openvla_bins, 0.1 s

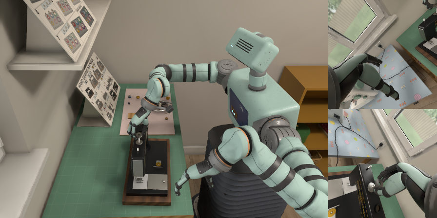R -97 100 1033, -3 80 60, -82 32 -48, 22, tips 13 22 104, 20 56 105, 6 57 105. L 88 225 752, -3 80 59, 98 -9 16, 81, tips 13 10 103, 18 -89 104, 3 -90 105. Base. Camera 966, 3 -81 -59

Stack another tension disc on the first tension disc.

128 129 129 128 128 128 57 128 128 128 128 128 128 128 128 128 128 128 128 128 128 128 255 128 128 128 128 128 128 128 128 128 128 128 128
